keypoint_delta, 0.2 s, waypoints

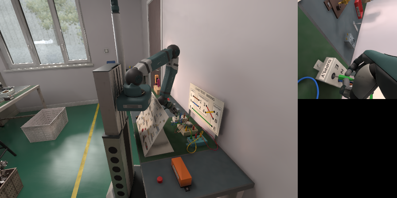R 223 629 1052, 58 79 -20, 24 7 97, 1, tips 16 34 107, 19 54 110, 6 45 62. Base. Camera 1491, -2 40 92, 100 4 0

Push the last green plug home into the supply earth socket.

R500505500502501505499500496t500503498i502492495m500500500 B500500500
